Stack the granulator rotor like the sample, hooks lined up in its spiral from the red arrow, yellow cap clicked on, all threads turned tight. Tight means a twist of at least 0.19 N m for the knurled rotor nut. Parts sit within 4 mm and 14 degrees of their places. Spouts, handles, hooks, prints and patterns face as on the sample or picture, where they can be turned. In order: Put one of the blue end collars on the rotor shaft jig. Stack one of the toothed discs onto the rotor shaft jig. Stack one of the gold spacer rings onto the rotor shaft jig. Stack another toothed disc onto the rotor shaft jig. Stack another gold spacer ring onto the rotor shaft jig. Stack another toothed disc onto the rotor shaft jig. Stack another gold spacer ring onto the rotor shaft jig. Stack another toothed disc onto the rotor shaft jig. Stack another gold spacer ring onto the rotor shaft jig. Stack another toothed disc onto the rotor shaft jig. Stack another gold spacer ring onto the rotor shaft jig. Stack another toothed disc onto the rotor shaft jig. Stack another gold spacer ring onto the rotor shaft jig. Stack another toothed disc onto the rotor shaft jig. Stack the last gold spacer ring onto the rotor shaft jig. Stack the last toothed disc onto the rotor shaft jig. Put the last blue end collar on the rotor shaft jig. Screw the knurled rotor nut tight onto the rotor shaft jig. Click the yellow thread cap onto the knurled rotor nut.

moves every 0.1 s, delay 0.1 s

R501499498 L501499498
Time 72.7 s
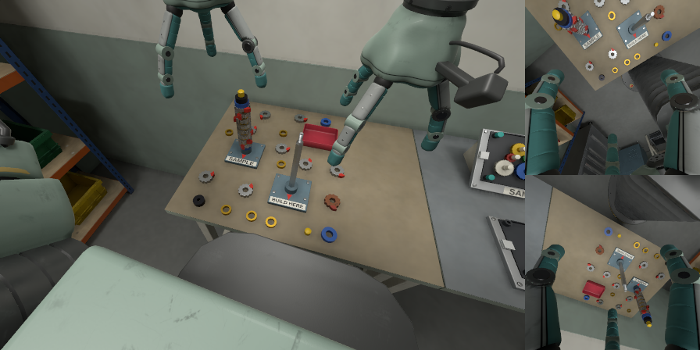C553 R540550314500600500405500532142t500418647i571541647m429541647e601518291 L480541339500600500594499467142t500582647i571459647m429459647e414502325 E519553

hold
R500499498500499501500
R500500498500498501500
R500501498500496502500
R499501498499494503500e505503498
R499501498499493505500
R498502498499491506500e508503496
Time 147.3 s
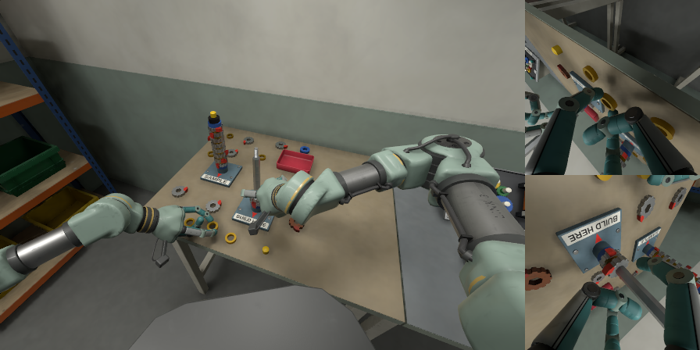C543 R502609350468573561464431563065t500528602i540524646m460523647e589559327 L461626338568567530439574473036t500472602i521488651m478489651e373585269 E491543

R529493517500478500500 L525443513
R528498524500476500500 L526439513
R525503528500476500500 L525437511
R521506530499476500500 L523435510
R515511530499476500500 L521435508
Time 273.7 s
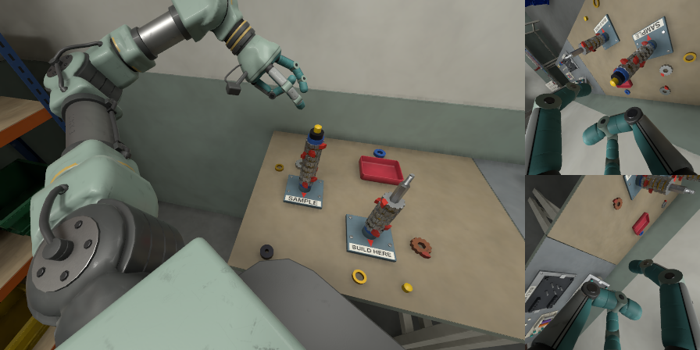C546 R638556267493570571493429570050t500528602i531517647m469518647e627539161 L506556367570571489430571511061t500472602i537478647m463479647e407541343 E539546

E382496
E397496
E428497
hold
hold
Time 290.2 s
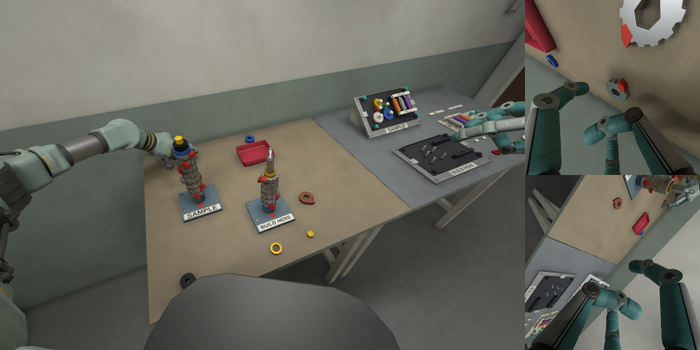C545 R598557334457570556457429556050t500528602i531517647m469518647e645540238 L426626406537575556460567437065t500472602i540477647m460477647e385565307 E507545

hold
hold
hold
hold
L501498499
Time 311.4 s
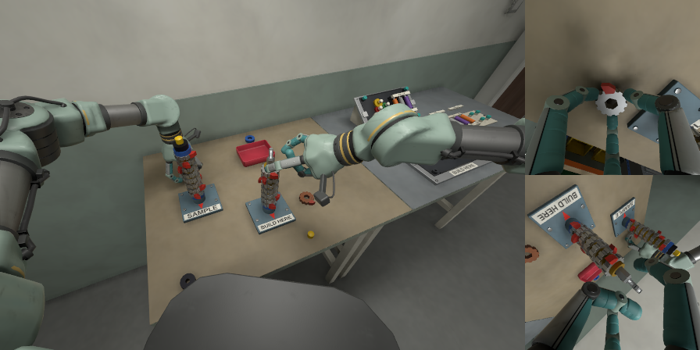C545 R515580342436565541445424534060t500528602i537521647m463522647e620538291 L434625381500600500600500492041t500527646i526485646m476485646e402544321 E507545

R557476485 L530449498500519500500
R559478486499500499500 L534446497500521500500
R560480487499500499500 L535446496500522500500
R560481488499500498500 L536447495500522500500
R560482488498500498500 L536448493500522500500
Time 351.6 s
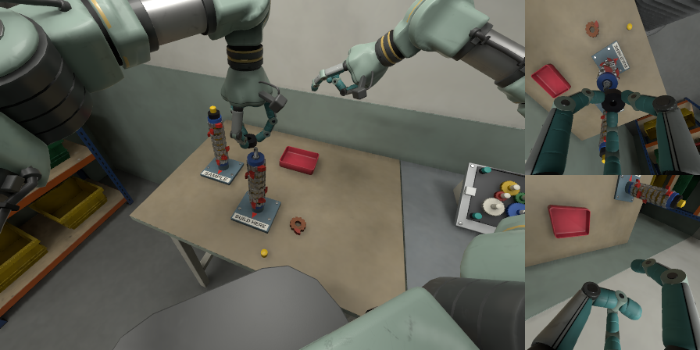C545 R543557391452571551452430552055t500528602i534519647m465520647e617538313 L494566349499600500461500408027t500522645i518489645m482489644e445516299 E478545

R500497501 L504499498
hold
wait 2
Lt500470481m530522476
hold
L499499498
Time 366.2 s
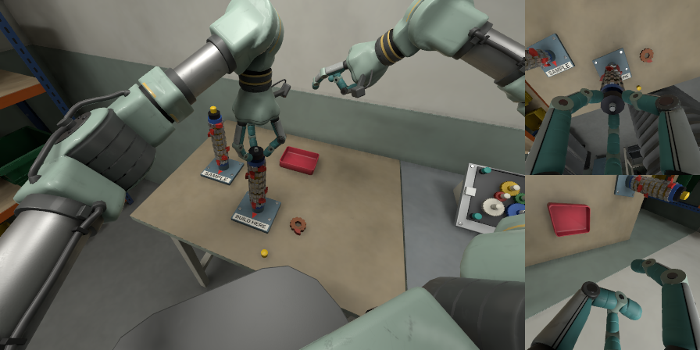C545 R543557391452571552452429553055t500528602i534519647m465520647e618538313 L496575349499600498598500481033t500524644i520488645m476489645e448541305 E478545

L499498498501439500500
L499498498501434501500t500499500i496499499
L499499497501433501500
L500498497500433501500i495499499
L500498497500433500500m501501500
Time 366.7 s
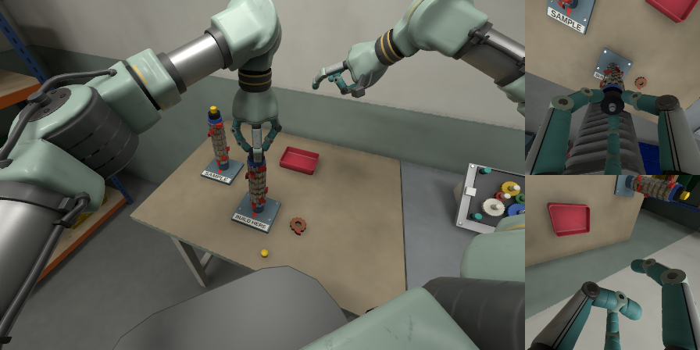C545 R543557391452571552452429553055t500528602i534519647m465520647e618538313 L496575349499600499571502570033t500523644i520489645m476488645e445532304 E478545

L501498498500433500500
L501499498501433500500i494499498
L501499498500433501500i493499498m501502500
L501499498500433501500
L501499498500433500500
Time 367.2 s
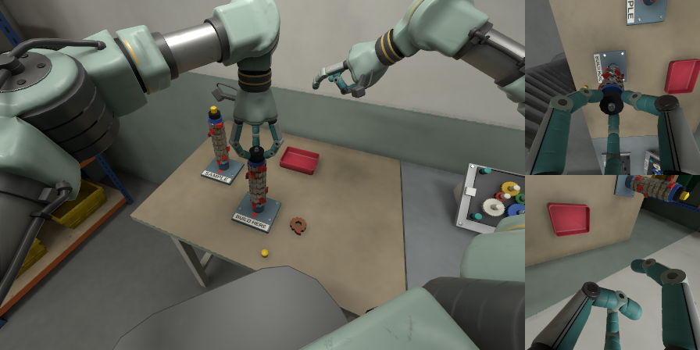C545 R544557391452571552452429553055t500528602i534519647m465520647e618538313 L496575350499600498477502597033t500523644i520487645m476489646e446522301 E478545

L501499498501433500500i492500497e505490497
L501498498501433501500i491501497m500500499e504497498
L501499498500433501500m500499500e505502500
L501499499500433501500i491501497e505503501
L501499499500433500500t500499499e503504502
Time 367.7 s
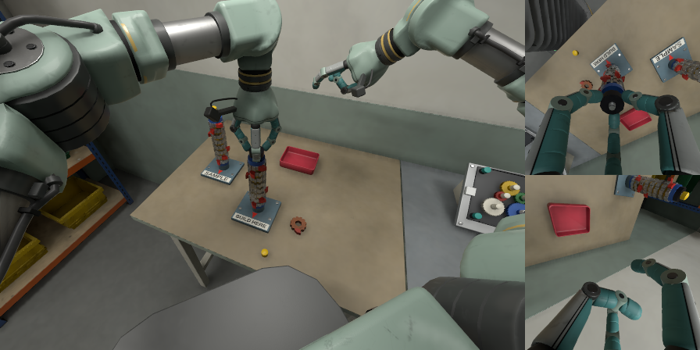C545 R544556392452571552452429553055t500528602i534519647m465520647e618538314 L496575349499600498405500531033t500524644i520487645m477489645e446519300 E478545

L500499500500433500500i490502496e503503501
L500499500500433501500t500498499e504504501
L499499500500432501500t500497499e504502501
L499498500501433501500e502502501
L499499500501433501500t500496499i491501497e502502501
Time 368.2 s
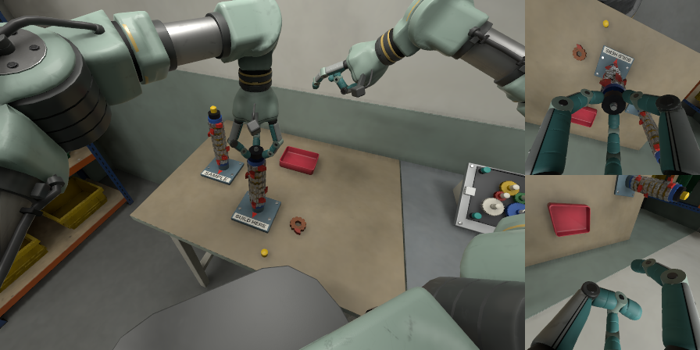C545 R543557392452571552453429553055t500528602i534519647m465520647e618538314 L496575349500600498424499435032t500525644i518488644m476489646e446519300 E478545

L498498500501433501500e503502501
L498498500500433501500t500495499e503503501
L498498500500432501500i493502498e503503500
L498499499500433501500e503503501
L497499499501433501500t500495498i494503498e502502501
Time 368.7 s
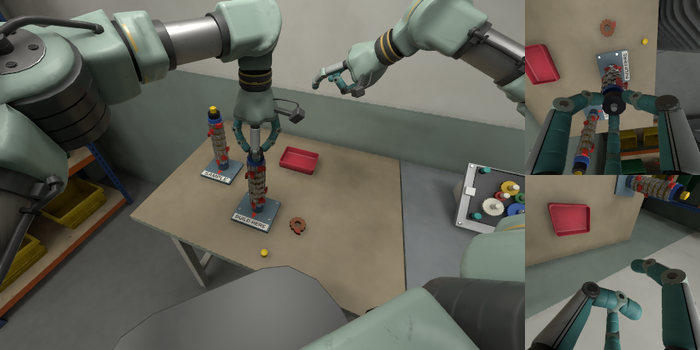C545 R543557392452571552452429553055t500528602i534519647m465520647e618538313 L496575349500600498516498401031t500524644i516487644m476489646e446519300 E478545

L497499499501433501500e502500500
L497499498500433501500i495504498
L498499498500436501500m500501499
L498499498500455501500i496504498
Lt500496498
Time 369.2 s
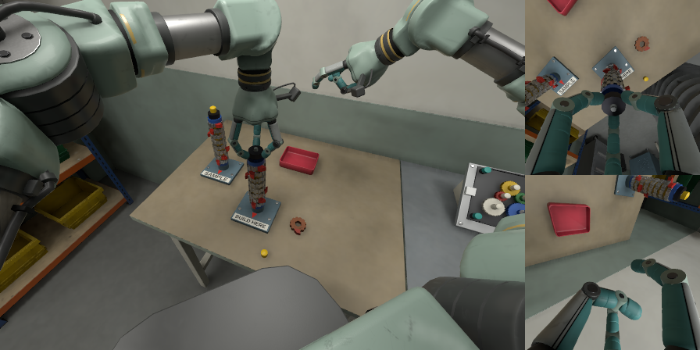C545 R543557391452571552452429553055t500528602i534519647m465520647e618538313 L496575349500600498590499456031t500523644i516487644m475489645e447515298 E478545

hold
L499499497m501501500
Li497504498
Lt500498500i496506498m506501499
Lt500487495i482513490m522510490
Lt500476488i470520478m534517478
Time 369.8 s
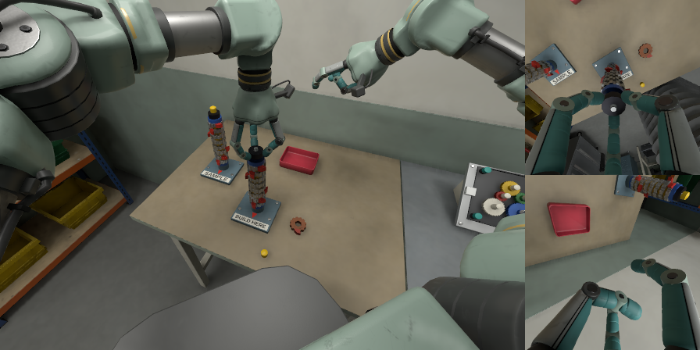C545 R543557391452571552452429553055t500528602i534519647m465520647e618538313 L496575349500600498592500461030t500523644i517488644m477489645e447514298 E478545

Lt500474486i467519475m533518477
L500499498500504500500t500474485i467518474m533518476
L500499497500523500500t500473484i466519473m534519474
L499498497500544499500
L499498497500560499500t500476487i469518477m532518478
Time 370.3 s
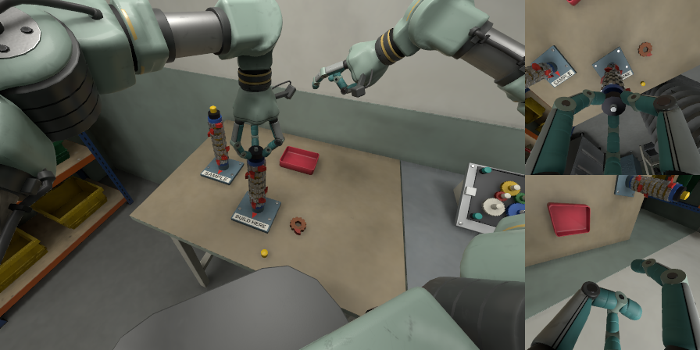C545 R543557391452571552452429553055t500528602i534519647m465520647e618538313 L496575349500600498586500448027t500521644i516490644m479490645e447516299 E478545

L499498498500566499500t500474485i466519473m535520474
L498499498500568499500
L498499498500567499500
L498499498500567500500t500473484m535519474
L497498499500567500500
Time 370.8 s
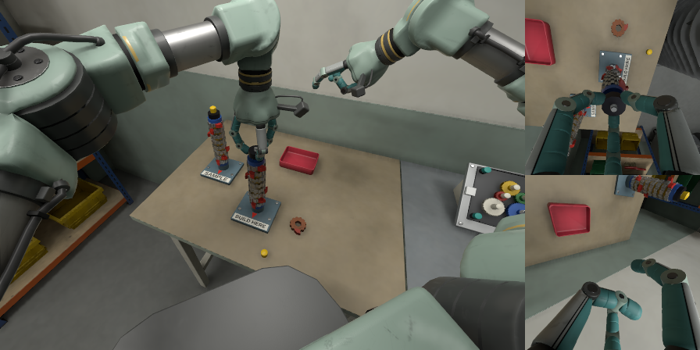C545 R543557391452571552453429553055t500528602i534519647m465520647e618538313 L496575349500600498503498400027t500522644i515489644m478490645e445526302 E478545

L497498499500567499500e506526507
L497499500500567499500
L497499500500567499500
L498499501500567499500e507515502
L498499501500567499500e505507501
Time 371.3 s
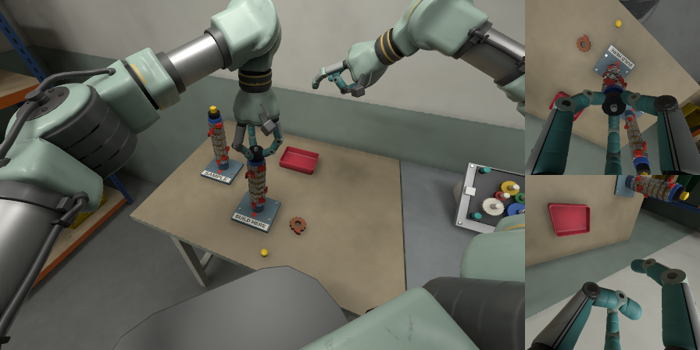C545 R543556392452571552452429553055t500528602i534519647m465520647e618538314 L496575349500600498416499446027t500522644i516490644m479490645e446535305 E478545

L498498502500567499500e505501500
L499498502500567499500m534520475e505501500
L500499502500567499500e504502499
L500499501501567499500e504502501
L501499501501567499500i464518471m533521475e505501501
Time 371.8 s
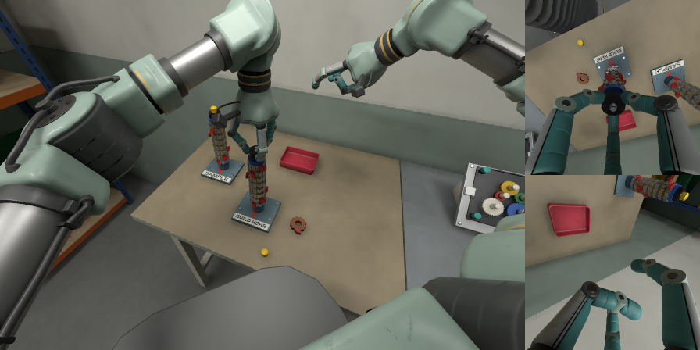C545 R543556392452571552452429553055t500528602i534519647m465520647e618538314 L496575349500600498410501543027t500521644i517490644m479490645e446536305 E478545

L501499501501567499500e504500501
L502499501500567499500e505499500
L502498501500567499500e505499500
L503498500500567499500e504502499
L503499499500567499500e506502501
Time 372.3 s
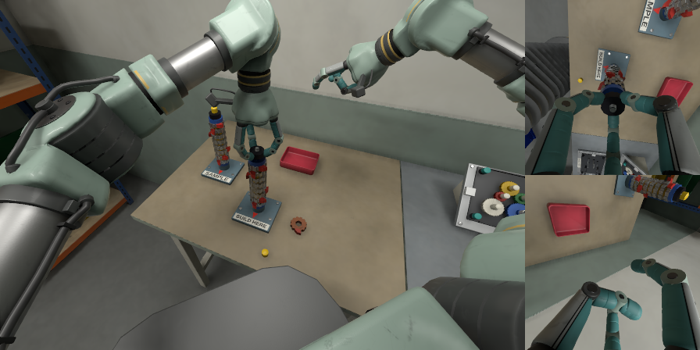C545 R544557392452571552452429553055t500528602i534519647m465520647e618538314 L496576350500600498490502599027t500520643i516488644m478489645e446536305 E478545

L503499499500567499500e503502499
L503498498500567499500e504500500
L503498497500567499500e504500500
L503498497500568499500t501475485i467521472m535521473e504505500
L503499496500568499500
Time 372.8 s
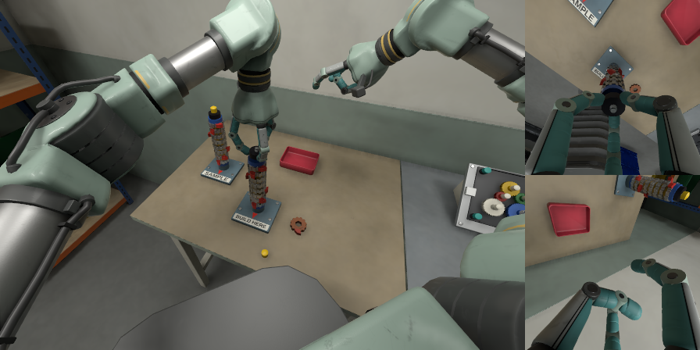C545 R544557391452571552452430553055t500528602i534519647m465520647e618538313 L496576350499600498579502561027t500521643i514488644m477491645e447536304 E478545

L502498496500568498500
L502498496500563498500t501474485i468521473m537519473
L501498496500544499500
L500498496500523500500
L500498496
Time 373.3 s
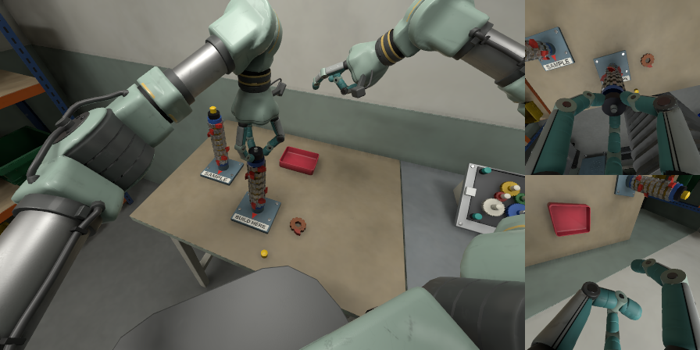C545 R543557391452571552453429553055t500528602i534519647m465520647e618538313 L496576350500600499597500477027t500521644i514488644m477491645e448542305 E478545

hold
hold
Lt500480489i475517481m529515482
Lt500493497i490506495m511506496
Lt500501500i500499500m499500500
